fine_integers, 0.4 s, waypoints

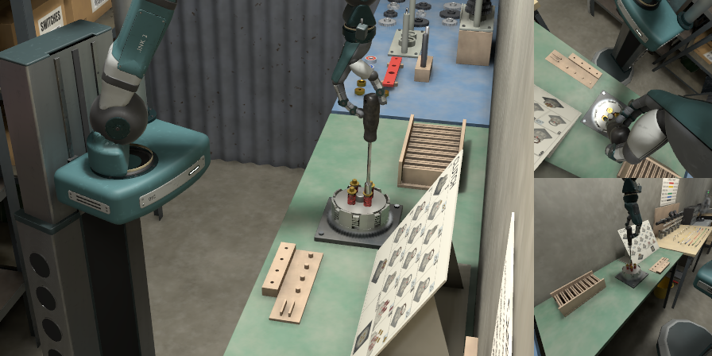R 463 300 301, 59 11 -80, -79 -15 -60, 39, tips 15 19 124, 24 71 125, 6 76 125. Base. Camera 1182 -1097 1041, -50 71 -50, 83 56 -2
46278,29964,30060,-20002,16518,-5514,3934,1504,1916,12428,2410,7122,12506,642,7579,12539,0,0,0

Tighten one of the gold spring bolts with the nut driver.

46429,30323,29985,-11010,25310,-8496,2407,1587,3022,12227,2306,6724,12415,643,6781,12340,1,5,-2
